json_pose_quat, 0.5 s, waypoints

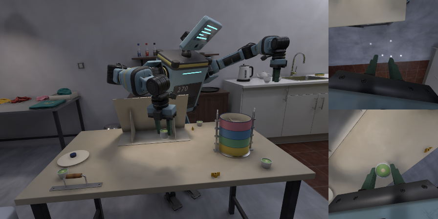R 490 -465 985, -7 13 -99, 86 51 0, 39. L 555 311 1127, 1 0 -100, -68 73 -1, 30. Base. Camera 1068 -828 1287, -81 51 -29, 55 83 -5
{"right": {"position": [0.490, -0.465, 0.985], "rotation": [0.063, -0.495, -0.866, -0.037], "gripper": 0.039}, "left": {"position": [0.555, 0.311, 1.127], "rotation": [0.004, -0.365, 0.931, -0.002], "gripper": 0.030}, "base": [0.000, 0.000, 0.000]}

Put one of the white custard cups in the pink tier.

{"right": {"position": [0.519, -0.323, 1.060], "rotation": [0.069, -0.250, -0.966, -0.019], "gripper": 0.036}}
